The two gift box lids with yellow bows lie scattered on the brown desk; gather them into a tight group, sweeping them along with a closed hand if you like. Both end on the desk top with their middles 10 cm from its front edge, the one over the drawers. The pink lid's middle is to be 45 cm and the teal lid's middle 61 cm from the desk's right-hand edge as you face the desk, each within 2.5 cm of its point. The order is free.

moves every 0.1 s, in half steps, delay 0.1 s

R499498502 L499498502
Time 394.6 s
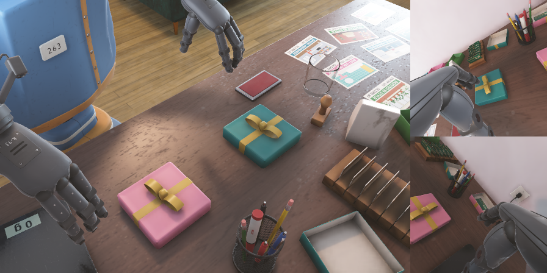C547 R455609321500600500587500451096t517487622i529606624m506607625r482607621e367597311 L508607411500600500413500549096t517513622i529394624m506393625r482393621e522560494

Lm500502500
Lm500519499r501511502
R498496503 Lm500544486r504542495
Li500501500m500556464r505564468
Lm500544457r504554450
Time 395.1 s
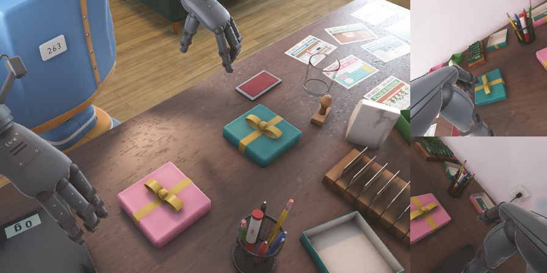C547 R455609321500600500587500451096t517487622i529606624m506607625r482607621e367597311 L508607411500600500413500549087t517513622i529394624m506424618r484420621e522560494

Lm500520467r501527455
hold
Lm500502493r500501492
Li500501501m500501495r500499495
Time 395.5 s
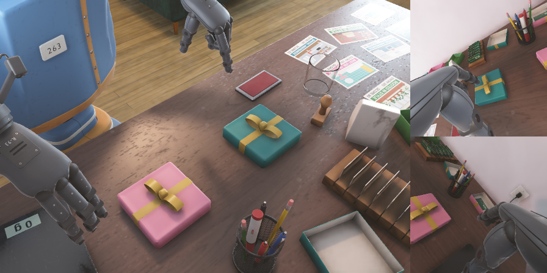C547 R454609321500600500587500451096t517487622i529606624m506607625r482607621e367597311 L508607411500600500413500549071t517513622i529395624m506456579r487461571e522560494

L496500495498506499500t500494502i499511502m500500497r500499496
L490506480500516497500t500489502i498517502
L485514463501524496500t500488501i499514500
L484518452501530493500t500489500i499510499
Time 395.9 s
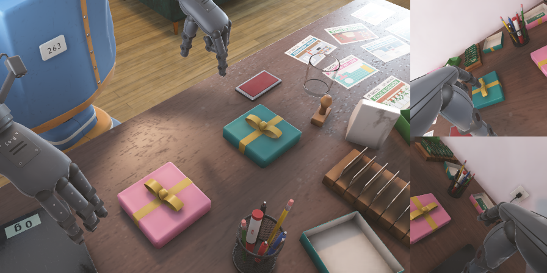C547 R454609321500600500587500451096t517487622i529606624m506607625r482607621e367597311 L507609408501600500417501556057t517506624i528408626m506456575r487460567e522560493

L482520448501534493500t500490500i499509500
L479520448499536494500t500488500i499512500
L479518448499536494500t500487500i499512500e498512470
L482518448501536493500t500489500i500505500e496508469
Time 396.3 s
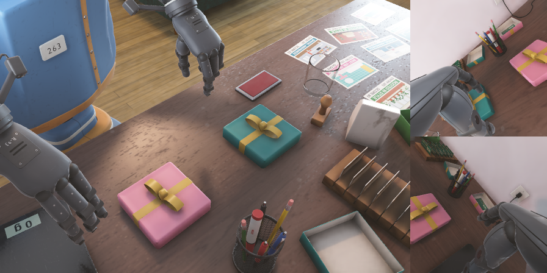C547 R455609321500600500587500451096t517487622i529606624m506607625r482607621e367597311 L503614396506600500434504575037t517492624i526421625m506456575r487460567e522564485

L482518448499536492500t500491500i500504500
L482520448498534493500t500499500i500505499m500500499r500500499
L481520450499534494500t501488498i499518496m500500497r500500497
L481520450499536494500t500499500i500501500m500501500r500499500
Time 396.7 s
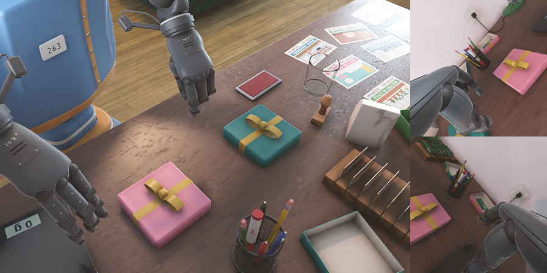C547 R454609321500600500587500451096t517487622i529606624m506607625r482607621e367597311 L499618384511599498457507590025t517483624i526428624m506456575r487460567e520566478

L481520450499536494500t500493499i500503500m500501500
L481520450501534493500t499503501i501491502m500500501r500500502
L482518448499534492500e487510462
L482518448498534493500e485508461
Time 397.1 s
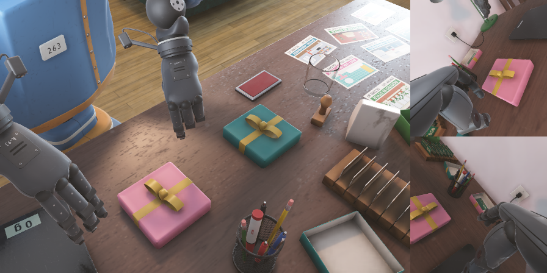C547 R454609321500600500587500451096t517487622i529606624m506607625r482607621e367597311 L496623372516599496483507598018t517479623i526430624m506457574r487459567e518570470

L481518450499536494500
L481520450499536494500i500499500
L482518448499534494500
L482518448501534493500
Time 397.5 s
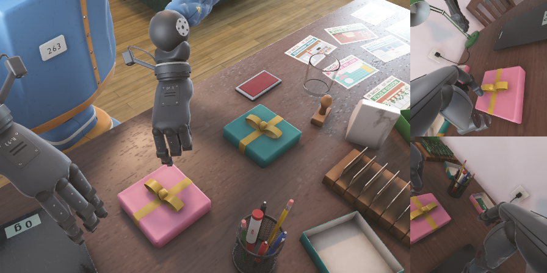C547 R454609321500600500587500451096t517487622i529606624m506607625r482607621e367597311 L492628360518598491510507599022t517481624i526427625m506456574r487460567e515572461

L483518451499534492500
L483518454498534493500
L485514461499528494500
L489510471498520496500
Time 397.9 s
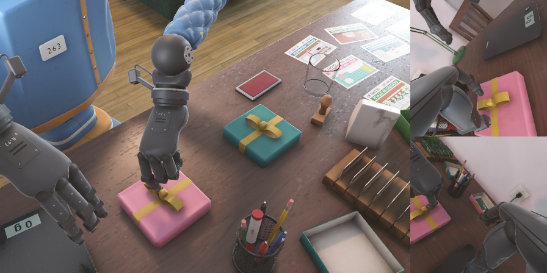C547 R454609321500600500587500451096t517487622i529606624m506607625r482607621e367597311 L488633348520597486535506594023t517481624i526427625m506456574r487460567e509576452

L494504485500512497500
L497500498
L499496502498502499500
L499496504
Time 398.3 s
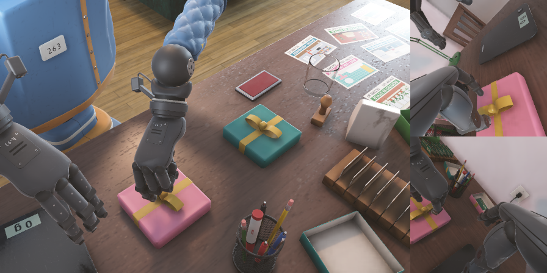C547 R454609321500600500587500451096t517487622i529606624m506607625r482607621e367597311 L487634345521597485542505591023t517481624i526427625m506456574r487460567e506579448

hold
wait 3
L499494504
hold
L499496504
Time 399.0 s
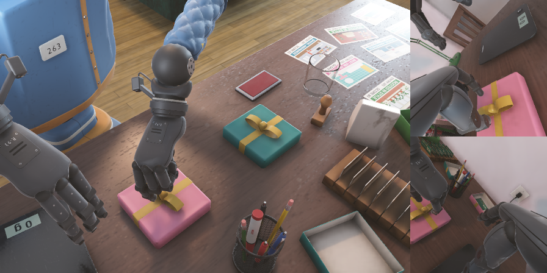C547 R454609321500600500587500451096t517487622i529606624m506607625r482607621e367597311 L487634345521597484542505590023t517481624i526427625m506456574r487460567e507579448

hold
L499498504
L499500504t500496500i500502500
L499512504e497528498
L499526502502500501500t501492499i500506499m500500499r500500498e494546498
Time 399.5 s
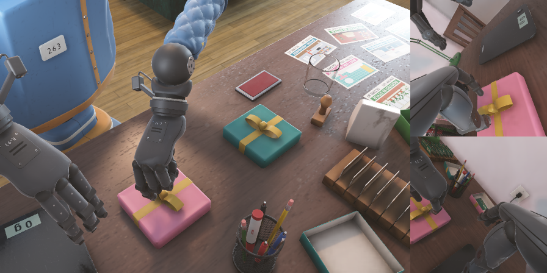C547 R454609321500600500587500451096t517487622i529606624m506607625r482607621e367597311 L487634345521597484542505590022t517480624i526427625m506456574r487460567e507579448

L500532503t500495500i500504500m500500501r500500499
L499528502t500496500i500504500
L498514503i500503501m500500501r500500501
Lt500497499i500503499m500500499
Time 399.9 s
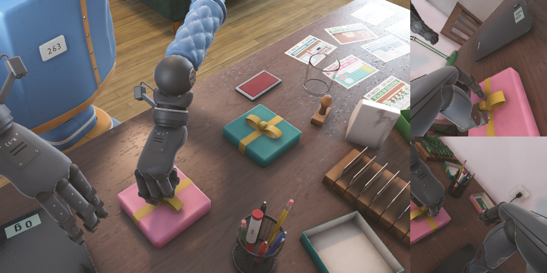C547 R455609321500600500587500451096t517487622i529606624m506607625r482607621e367597311 L488640345520597485542505590013t517474624i525432625m506456575r487460566e506586448

Lt500499500i500501500m500500499
Lt500497499i500503499
Lt500493499i499507499m500500498r500500498
Lt500497500i500503500m500500501r500500499
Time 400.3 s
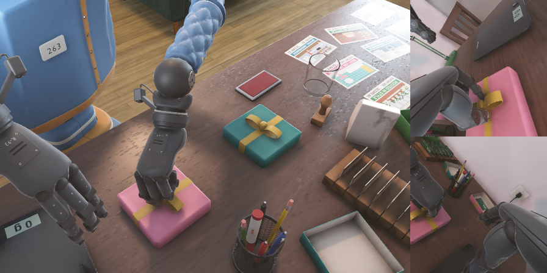C547 R454609321500600500587500451096t517487622i529606624m506607625r482607621e367597311 L487641345520597485542505590009t517471623i525435624m506456574r487460567e506586448

Lt500500501i500502501m500500501r500500501
Lt500501500i500499500r500500501
Lt501494498i500506498m500500499r500500499
Lt501487496i499511496m500500497r500500497
Lt501487496i499512496
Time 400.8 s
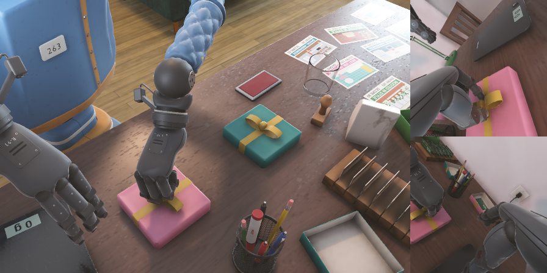C547 R454609321500600500587500451096t517487622i529606624m506607625r482607621e367597311 L487641345520597485542505590005t517469623i525439624m506456575r487460566e506586448

Lt501488497m500500497r500500497
L498488503t502489497m500500497r500500497
L496478505i499510497m500500497
L493470509m500500497r500500497
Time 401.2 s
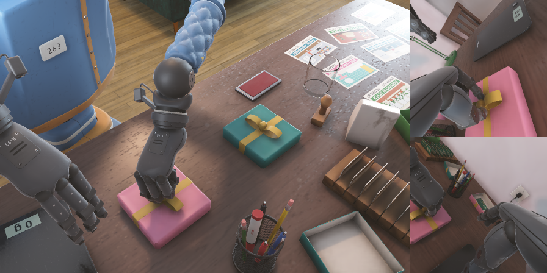C547 R454609321500600500587500451096t517487622i529606624m506607625r482607621e367597311 L487640345520597485542505590002t516466623i525440624m506456571r487460563e506586448

L489472511
L492480507i499511496m500500497r500500497
L498490503
hold
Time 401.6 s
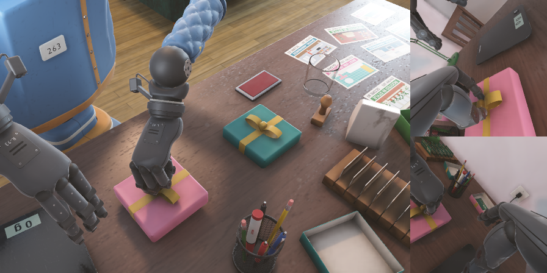C547 R454609321500600500587500451096t517487622i529606624m506607625r482607621e367597311 L486636346520597485542505590002t516466623i525440624m506456568r487460560e507583449

Lm500500497r500499498
L496498505
L483496515
L468496525m500499499r500498499
